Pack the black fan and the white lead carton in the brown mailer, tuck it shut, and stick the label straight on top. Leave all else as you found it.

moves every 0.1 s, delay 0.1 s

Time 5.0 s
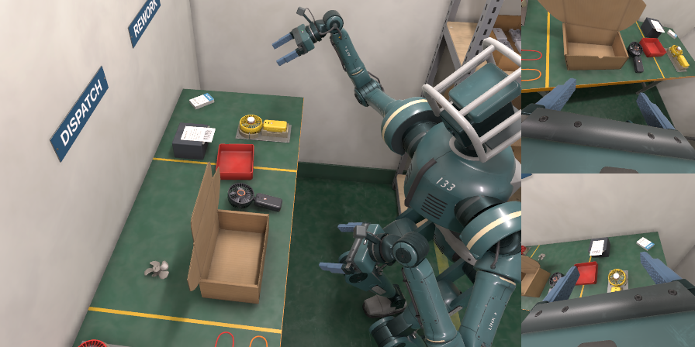C546 R513700587413549489490505599110e599737582 L544732410434561545549488587110e611750339

hold
Re497502499
Re491505496
Re487506495
Re486506494
Re486506494
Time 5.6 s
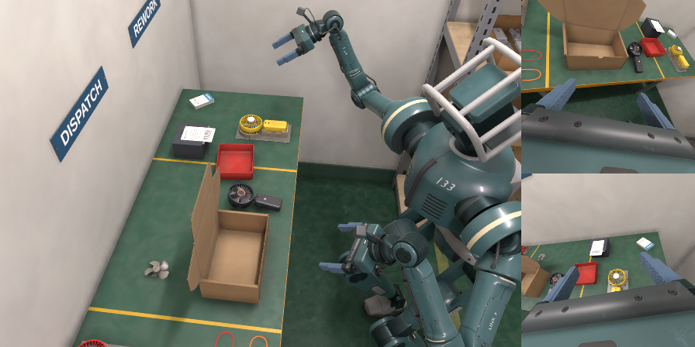C546 R513700587413549489490505599110e595739580 L544732410435561545549488587110e611750339

Re485506493
Re485506493
Re484505492
Re488503494
hold
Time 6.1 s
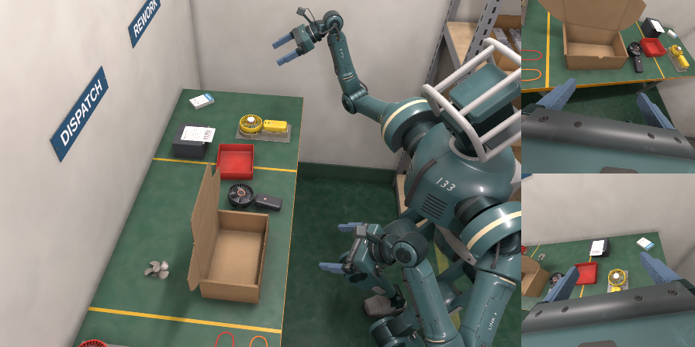C546 R513700587413549489490505599110e587742577 L544732410434561545549488587110e611750339

R500500499
hold
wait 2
R500499500 L500499500
R500493500e498494499 L500493500e500493500
R500485500e498485499 L500485500e500485500
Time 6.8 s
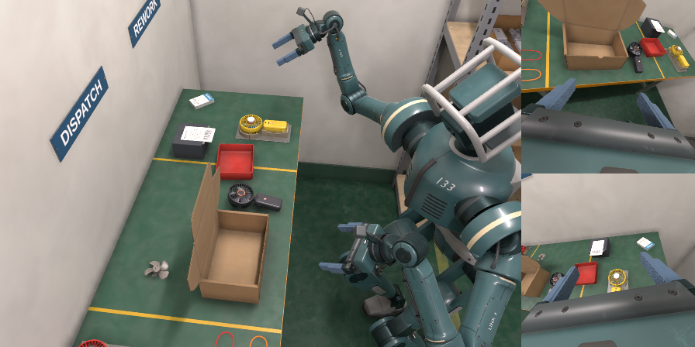C546 R513700587413549489490505599110e586741576 L544731410435561545549488587110e610749339

R500479500e499479500 L500479500e500479500
R500478500e500478500 L500478500e499478500
R500480500e500480500 L500480500e501480500
R500487500e500486499 L500487500e502486500
R500495500 L500495500
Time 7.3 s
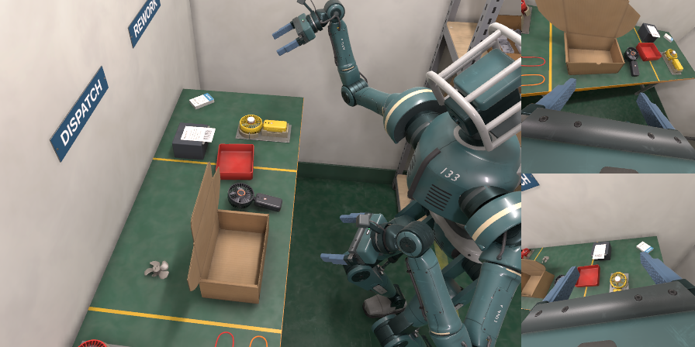C546 R513689587413549489490505599110e586731576 L544720410434561545549488587110e611738339

hold
hold
hold
hold
R499504495500500499465
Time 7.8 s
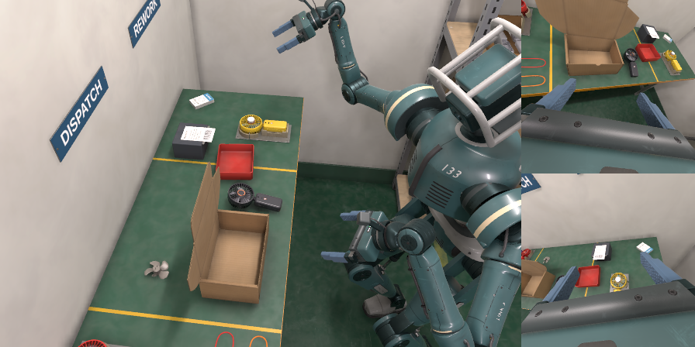C546 R513688587413549489490505599110e586730576 L544720410434561545549488587110e611738339

R499508488500501498500
R498516478500502496500
R497523468500502494500
R496528460500503492500e508511497
R496531456501503492500e513506501
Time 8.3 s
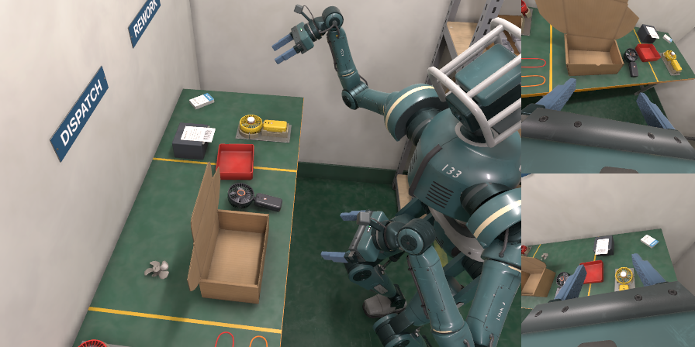C546 R512698573418556492495506600075e588736574 L544720410434561545549488587110e611738339

R496532454501503492500
R495533453500503491500
R495532453500504491500
R496532453500504491500
R496531453500503492500
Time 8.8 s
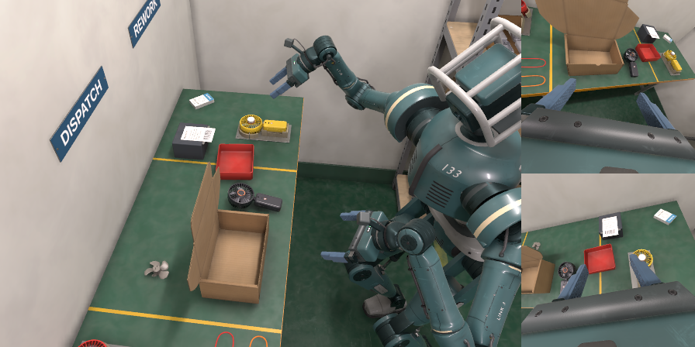C546 R509714550426568498502505600075e590736575 L544720410434561545549488587110e611738339

R496531454500503492500
R496530456500503492500e484479503
R497528459499503493500e478484497
R497528459499503493500e469503484
R496529457500503492500e462517472
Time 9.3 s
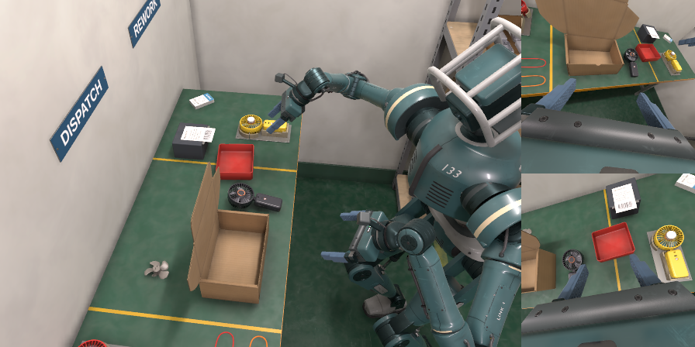C546 R507731527437578502509504599075e583726577 L544720410434561545549488587110e611738339

R494530452500503491500e460514468
R495531451500503491500e463505469
R497532452500503492500e467502470
R498533453500503491500e470502469
R497530457500502492500e473498470
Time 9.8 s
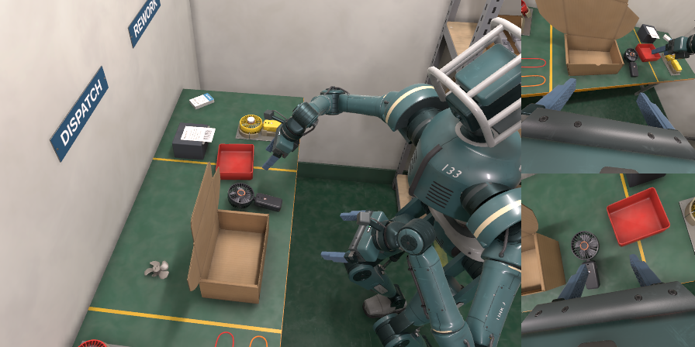C546 R504749499452588506517502599075e560732557 L544720410434561545549488587110e611738339

R497526462500502493500e477496472
R498519471500502495500e483496479
R499512481500501497500e489495486
R500506492
R501503497500500499500
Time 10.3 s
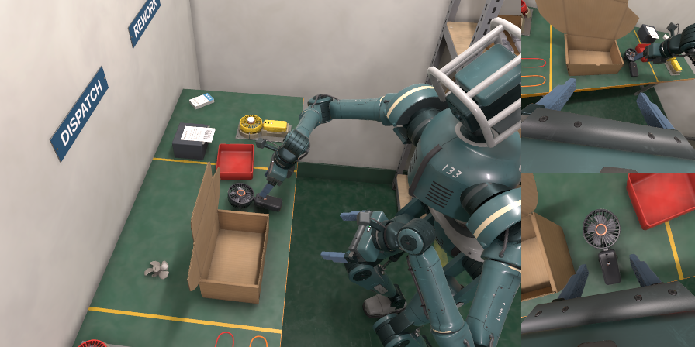C546 R503758485460591508520500598075e552730548 L544720410434561545549488587110e611738339

hold
R500500500
hold
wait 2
R500505500
R499511500
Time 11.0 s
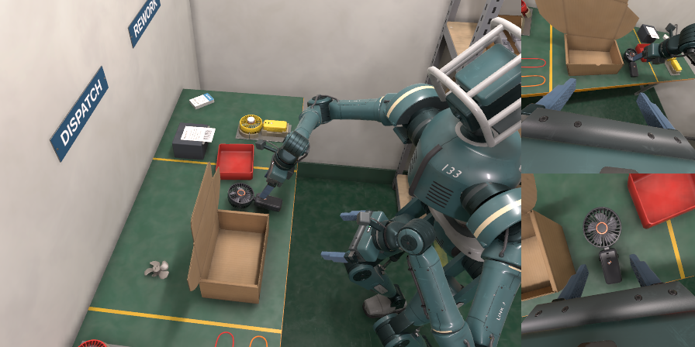C546 R503759485460591508520500598075e552730547 L544720410434561545549488587110e611738339

R499521500
R499528500500500500487
R500531500
R500529500
R500524500
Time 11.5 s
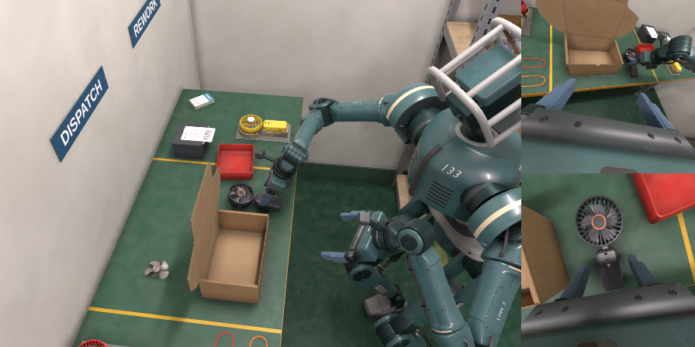C546 R503772485460591508520500598062e555735548 L544720410434561545549488587110e611738339

R500516499
R500511500
R500506500
hold
hold
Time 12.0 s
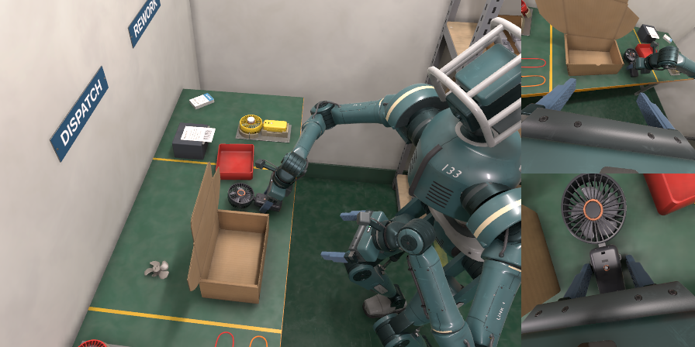C546 R503779485460591508520500598062e556737548 L544720410434561545549488587110e611738339

R500500500500500500460
R500500500500500500460
R500500500500500500460
R500500500500500500460
R500500500500500500460
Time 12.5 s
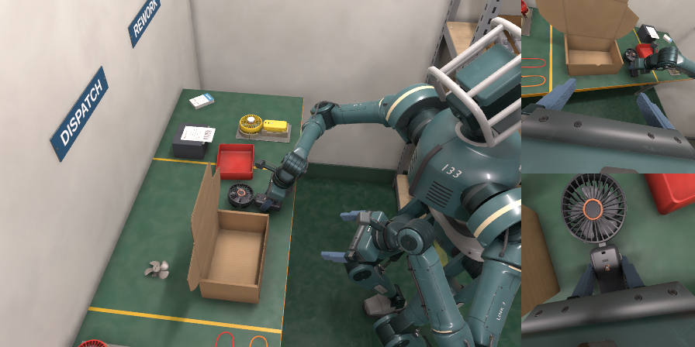C546 R503779485460591508520500598043e556737548 L544720410434561545549488587110e611738339

R500500500500500500490
R500500500500500500490
R500500500500500500490
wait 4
R500496500
R500491499500499500500
R501481497499497501500
R504472495500494501500
R508462490500488500500
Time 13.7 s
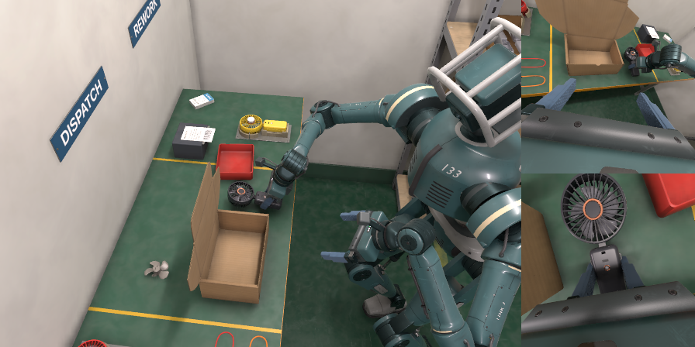C546 R503773484460591506517501599043e555734549 L544720410435561545549488587110e611738339

R511456485500482500500
R513453481500477500500
R513456479500475500500
R507465476500474500500
R499476473500473500500
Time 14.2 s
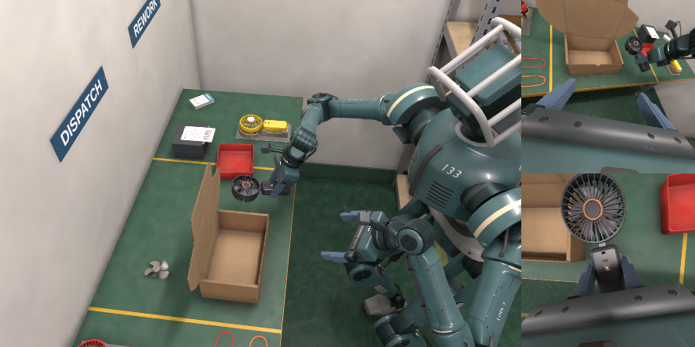C546 R509752476460591493483500599043e551727548 L544720410434561545549488587110e611738339

R488489471500473500500
R480498469499473500500
R477504469499473500500
R476506469500473501500
R476508469500473501500
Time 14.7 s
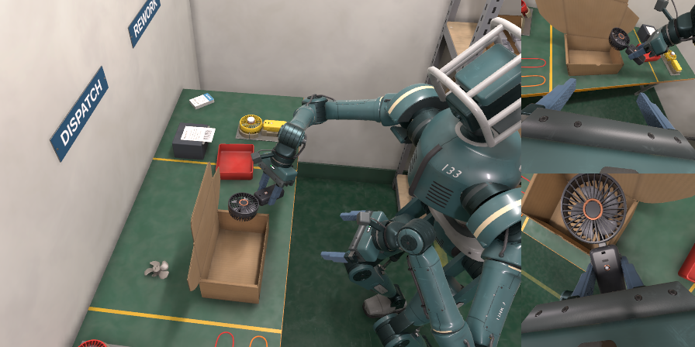C546 R502747460469592474437501578043e545724539 L544720410434561545549488587110e611738339

R476508469500473500500
R476507470499473500500
R476506470499473501500
R479506473500476501500
R482506477500479501500
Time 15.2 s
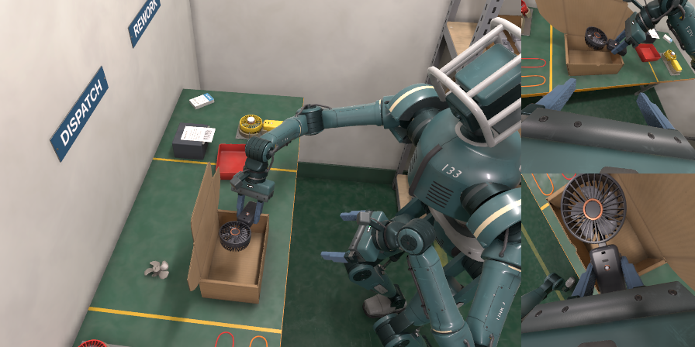C546 R488751443487591461406501533043e539721518 L544720410434561545549488587110e611738339

R487504484500485501500
R491502490500491500500
R496501496500496500500
hold
hold
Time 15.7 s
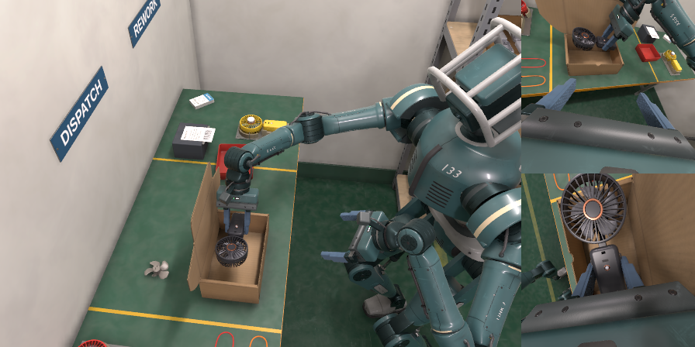C546 R483752436495592460401500513043e537718510 L544720410434561545549488587110e611738339

R500500500499500500500
hold
hold
R500504500
R500510500
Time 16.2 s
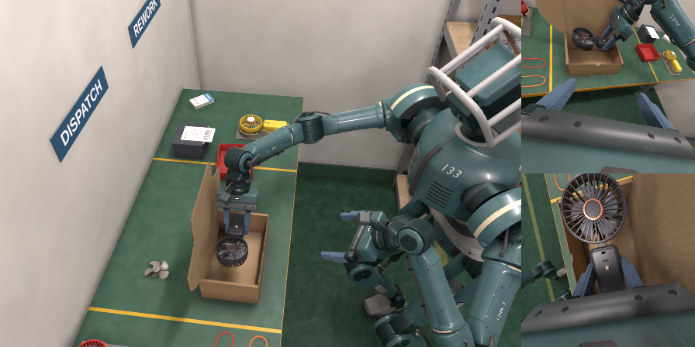C546 R482753436495591459401500513043e538719510 L544720410434561545549488587110e611738339

R500519500
R501527500
R501533500
R500536500
R500532499
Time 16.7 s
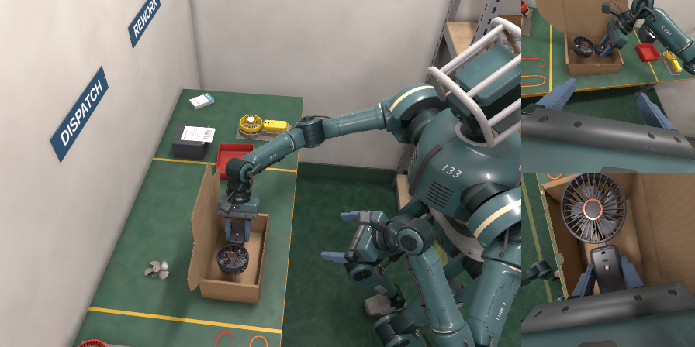C546 R483766436495591459401501513043e539726510 L544720410434561545549488587110e611738339

R501526499
R501518500
R500512500
R500507500
R500504500500500500518
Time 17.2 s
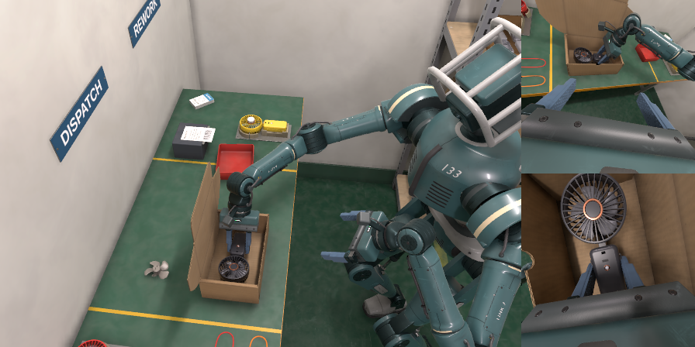C546 R483777436495591460401500513043e541729509 L544720410434561545549488587110e611738339

hold
hold
R500500500
hold
hold
R500495500 L503500496
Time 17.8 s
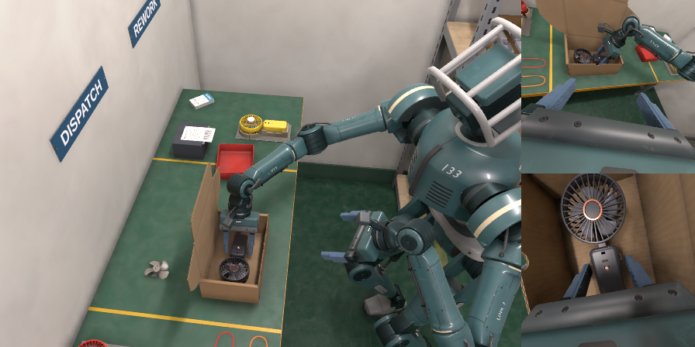C546 R483778436495591459401500513061e541730509 L544720410434561545549488587110e611738339

R500488500 L508500491
R501478501 L514500483
R503470502 L518500477
R507462506 L519500475
R513461512 L518500477
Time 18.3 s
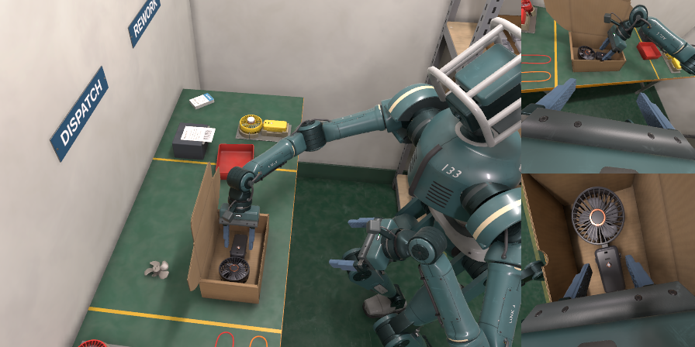C546 R484767437495591459401500513061e539725513 L551720401434560545549488587110e624737333

R520465519 L513500484
R525472524 L507500491
R528482530e508504537 L503500497
R530490533 L501500499
R527497532
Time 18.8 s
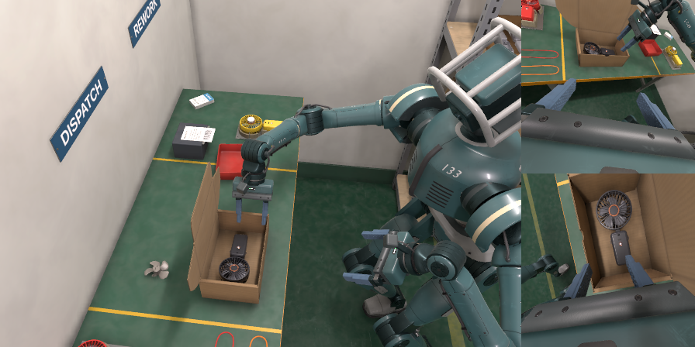C546 R496752449494591459401500513061e542724531 L555720395434560545549488586110e632736330

R522501528
R516503520
R510502513
R504501506
hold
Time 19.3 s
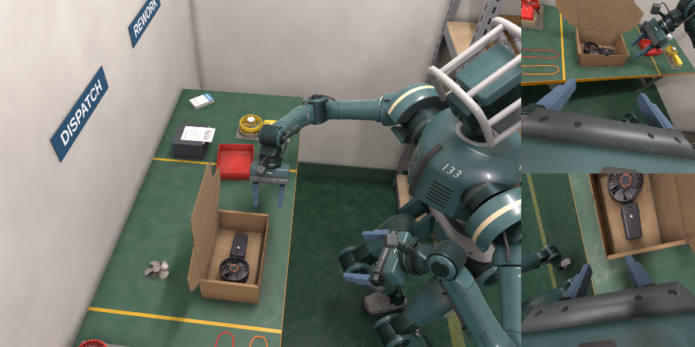C546 R505752460494591459401500513061e547725542 L555720395434561545549488587110e632736330

hold
hold
B501497500
B503492500
R500500500 B505487500
B507482501
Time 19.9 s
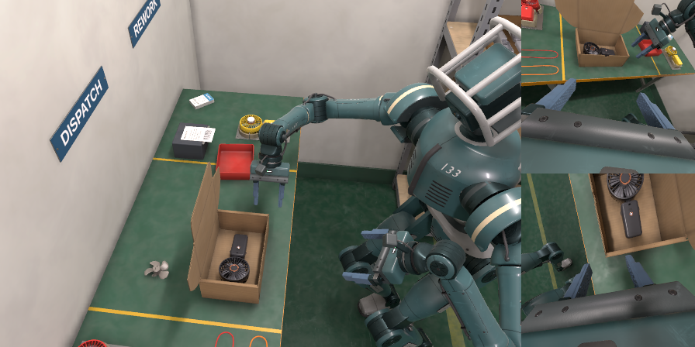C546 R505752461495591460401500513061e546725544 L555720396434560545549488587110e631736332

B509477501
B511473501
B512469500
B513467500
B513465501
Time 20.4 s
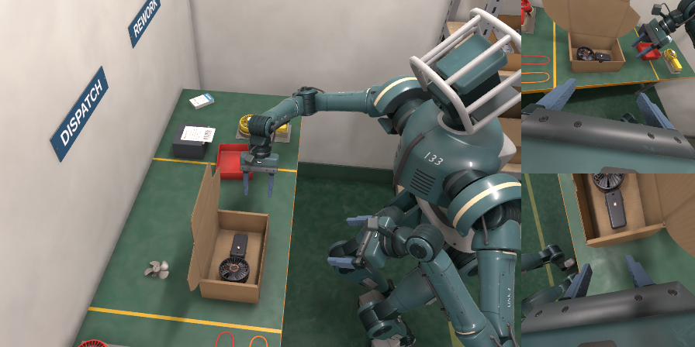C546 R495752474495591460401500513061e535725558 L545720409434561545548488587110e621736346

B514464501
B514463501
B514464501
B513466501
B512468501
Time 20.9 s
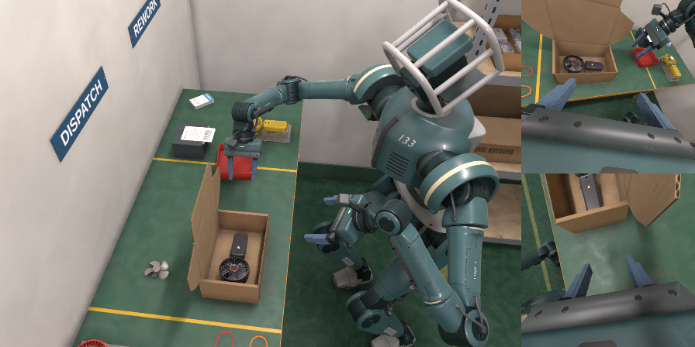C546 R483752490495591459401500513061e522725574 L533720425434561545548488587110e609736363

B511471501
B510474500
B509478500
B507483500
B505488501
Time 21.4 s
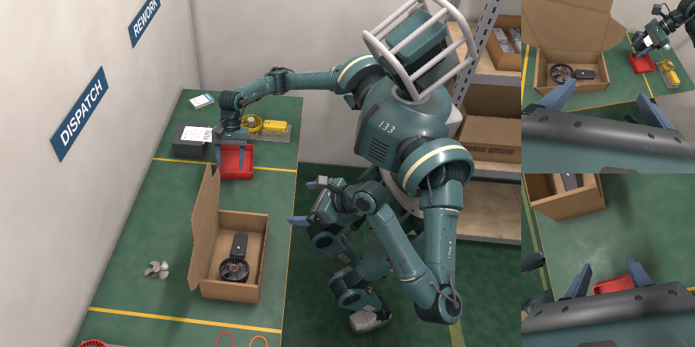C546 R473752502495591459401500512061e514725585 L524720438434561545548488587110e600736374

B502494500
hold
hold
hold
hold
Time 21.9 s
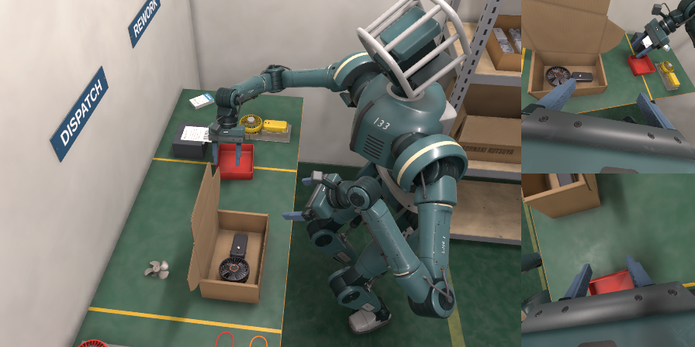C546 R472752504495591459401500512061e513725586 L522720439434561545548488587110e600736375

R499501506499501500525
R497501513499503501500
R494502524498505502500
R491504534497507502500
R489505543495508502500
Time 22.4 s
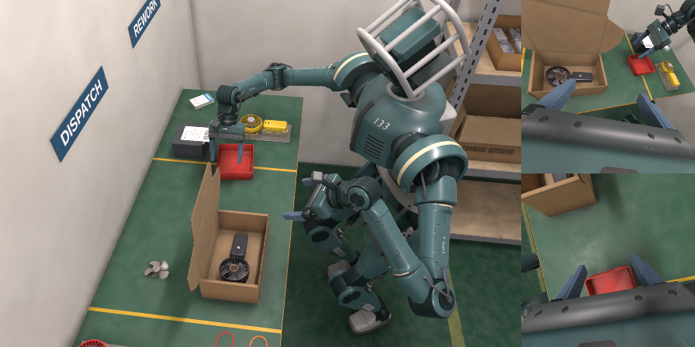C546 R471753510492591458401499517084e516725592 L522720439434561545548488587110e600736375

R488506549495510503500
R487506552495511503500
R487505552495510503500
R486505552495510503500
R487506552495511503500
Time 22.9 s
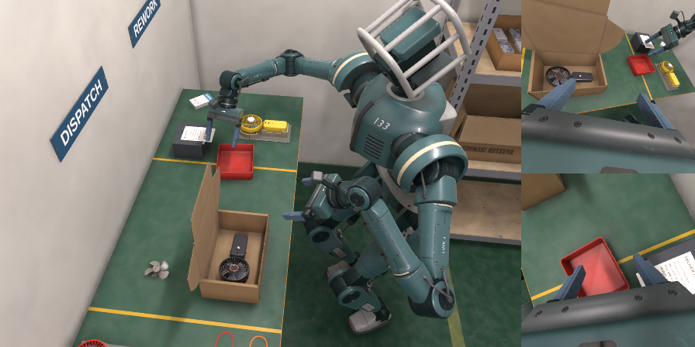C546 R464756539478585452407496536086e534721614 L522720439434561545548488587110e600736375

R487506552495511503500
R487506553495510504500
R487506552495510504500
R487505553495511503500
R487505552495511503500
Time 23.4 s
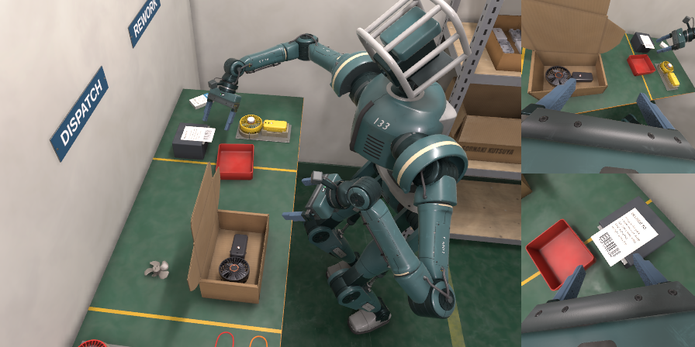C546 R457759567463578450416495554086e547711624 L522720439434561545548488587110e600736375

R487506552495510503500
R487506553495510503500
R487505554495511503500
R487505553495511504500
R487506552495511504500
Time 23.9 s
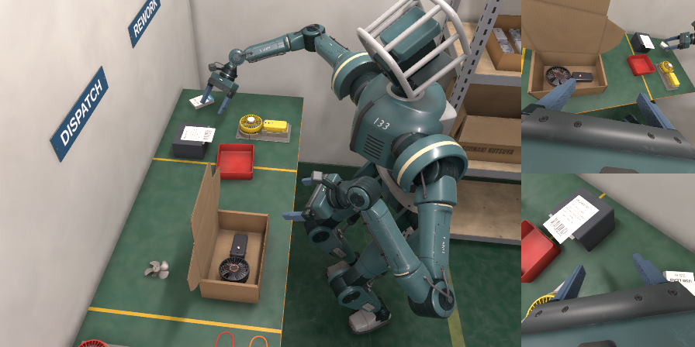C546 R450761596449571452429496570086e552706627 L522720439434561545548488587110e600736375

R487506552495510503500
R487506551495510503500
R489505546495509503500
R490503538496508502500
R493502526498506501500
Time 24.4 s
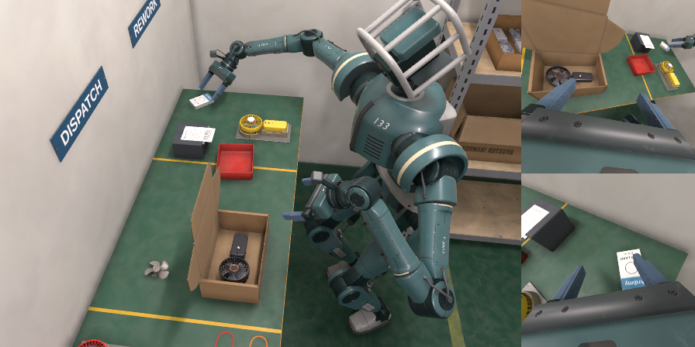C546 R444764623436563456443500582086e548714624 L522720439434561545548488587110e600736375

R496502516499504501500
R498501507
hold
R500500500
hold
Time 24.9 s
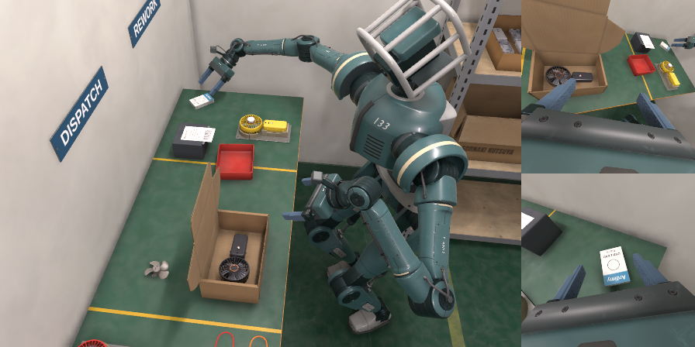C546 R442765629433561458447500585086e546716623 L522720439434561545548488587110e600736375

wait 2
R498503500
R496508499
R492514497500499500500
R490519497501498500497
R489521496
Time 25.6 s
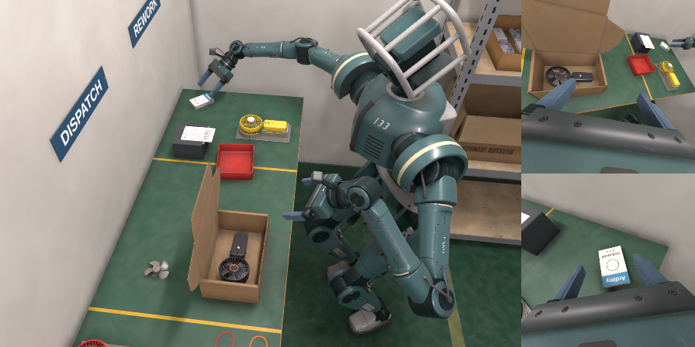C546 R440769629434562457446500584086e542721619 L522720439434561545548488587110e600736375

R489521496
R492518497500500500497
R495512497
R497507498500500500497
R498504499
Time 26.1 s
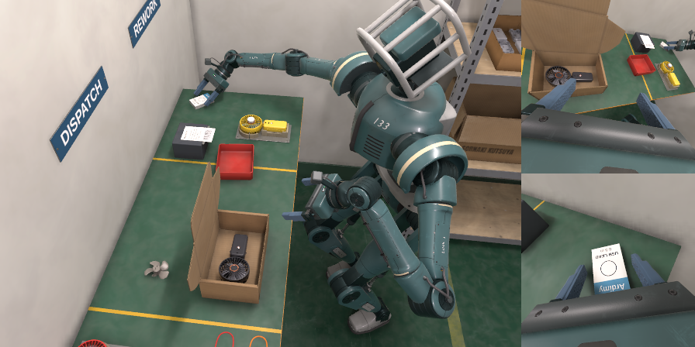C546 R436778627434562457445500584077e534726612 L522720439434561545548488587110e599736375

R499502500500500500497
hold
R500500500500500500497
hold
R500500500500500500497
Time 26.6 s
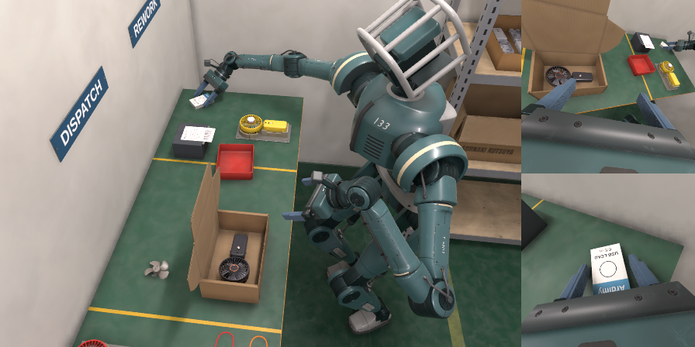C546 R436779627434562457445500583071e533726612 L522720439434561545548488587110e600736375

hold
R500500500500500500497
hold
R500500500500500500497
hold
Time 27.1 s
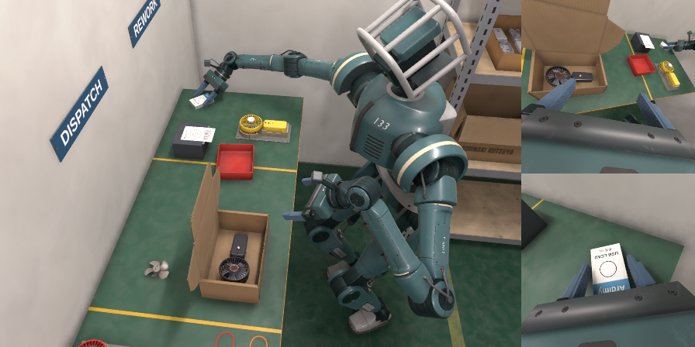C546 R436779627434562457445500583062e533726612 L522720439434561545548488587110e600736375

R500500500500500500497
hold
R500500500500500500497
hold
R500500500500500500497
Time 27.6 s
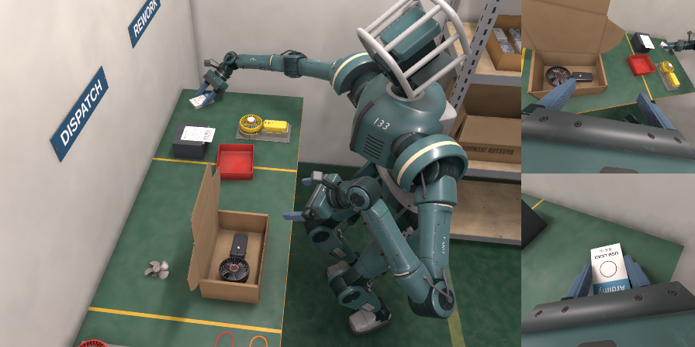C546 R436779627434562457445500583055e533726612 L522720439434561545548488587110e600736375

hold
R500500500500500500497
hold
R500500500500500500497
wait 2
R500496500500500500497
R500492500
R500484501
R500475500
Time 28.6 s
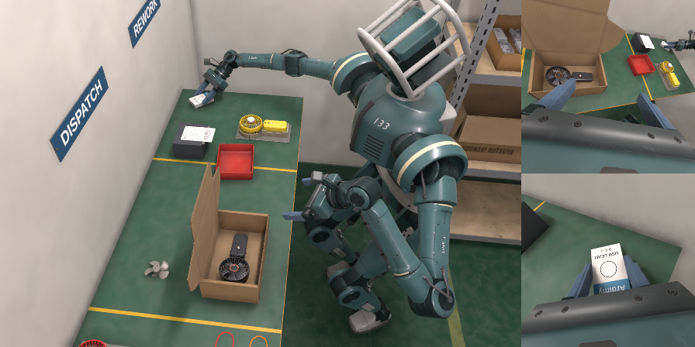C546 R436775627434562457445500583055e535725613 L522720439434561545548488587110e600736375

R501465500
R501460500
R500460500
R500465500
R500474500
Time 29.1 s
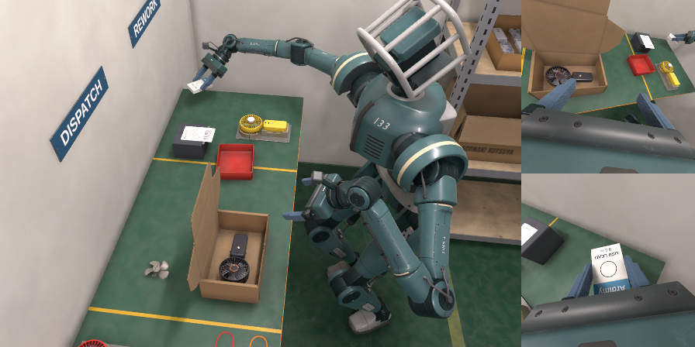C546 R436755627434562457445500583055e540716620 L522720439434561545548488587110e600736375

R500484500
R500493500
hold
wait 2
B500502499
B500505497
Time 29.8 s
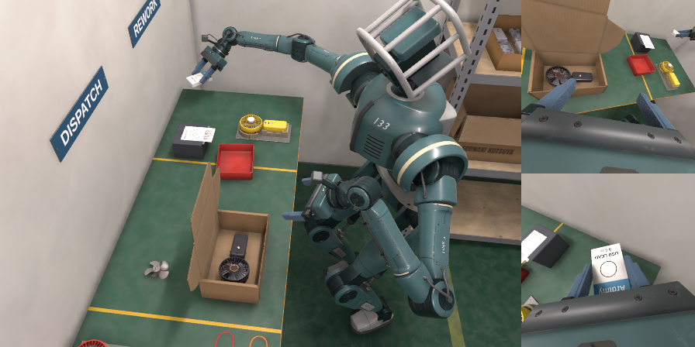C546 R436751627434562457445500583055e541714620 L522720439434561545548488587110e599736375

B500509495
R500499500 B500512493
B500516490
B500519488
B500522486
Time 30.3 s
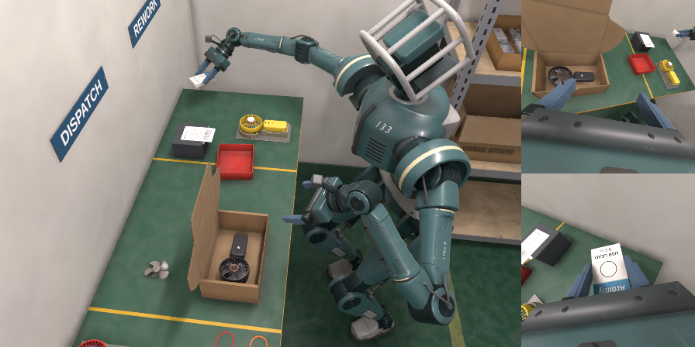C546 R441751626433562458447500585055e546714615 L522720436435561546550488586110e597736368

B500525485
B500528483
B500530482
B500532480
B500534479
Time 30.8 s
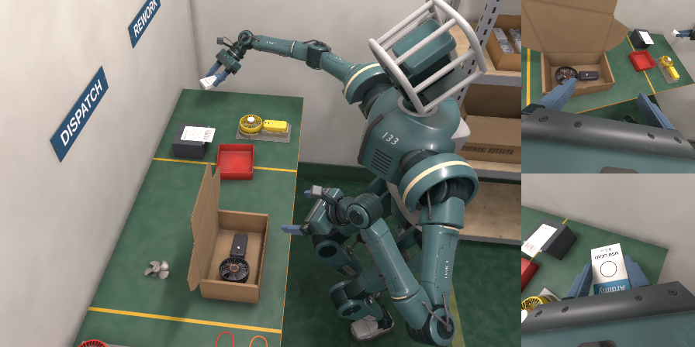C546 R453751621431561463452500588055e558714604 L522720427438561550555488582110e593736354

B500536478
B500537478
B501538477
B501539476
B500539476
